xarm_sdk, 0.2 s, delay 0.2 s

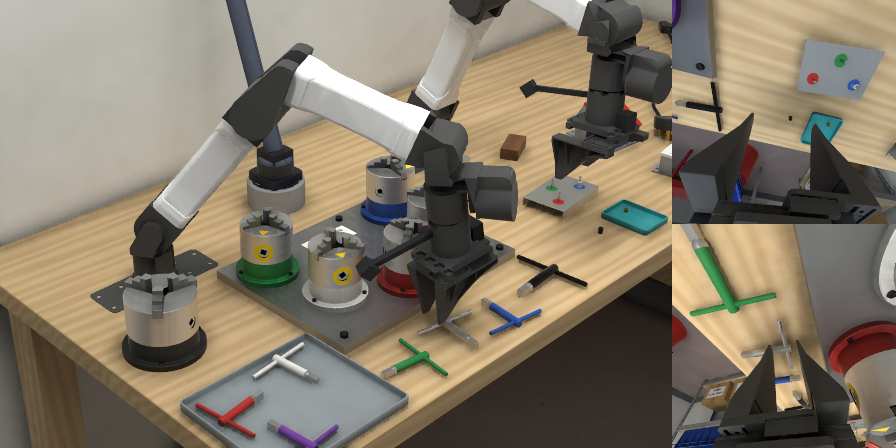R 447 -97 34, 4 16 -99, -99 15 -2, 32. L 398 291 112, 3 -6 -100, -3 100 -6, 75. Camera 1301 -1113 920, -63 61 -49, 70 72 0
right.set_servo_cartesian([446.6, -96.9, 33.6, -179.0, 9.5, -98.5])
right.set_gripper_position(359)
left.set_servo_cartesian([398.5, 291.3, 111.9, -176.6, 1.8, -178.0])
left.set_gripper_position(850)

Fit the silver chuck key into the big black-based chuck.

right.set_servo_cartesian([443.8, -97.4, 16.1, -180.3, 9.7, -100.1])
